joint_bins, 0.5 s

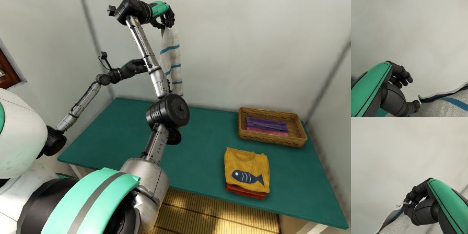R joints 92 2 -39 65 1 -82 39, 677 -68 1493, 63 -14 -77, 75 -16 64, 0, tips 18 46 122, 22 61 126, 4 57 124, -12 53 122, -27 55 109. L joints 51 15 -25 79 53 -31 73, 691 32 1317, 33 -94 0, -94 -33 -1, 41, tips 15 -19 124, 21 -75 125, 4 -76 125, -12 -77 122, -27 -78 109. Torso joints 396. Base. Camera -52 -361 1651, 74 26 -62, 31 -95 -4

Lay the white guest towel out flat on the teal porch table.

128 128 128 128 128 128 128 0 128 128 128 128 128 128 128 128 128 128 128 128 128 128 128 148 116 119 90 178 133 79 102 128 128 128 128 129 128 128 128 128 128 128 128 128 129 128 128 128 128 128
